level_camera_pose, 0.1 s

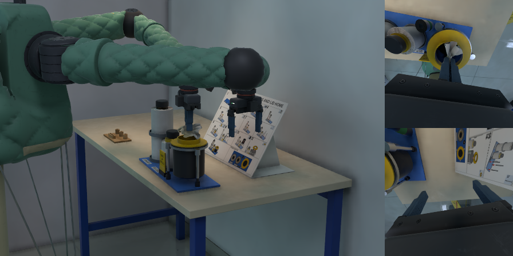R 186 516 2024, 0 100 0, 82 0 58, 110. L -11 494 1994, 0 100 1, 33 1 -94, 2. Base. Camera 697, 0 24 97, 100 0 0
R547629756500600500582500558110 L497624749500600501533501406002 B500500500

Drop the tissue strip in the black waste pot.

L497631749500600500533500406000
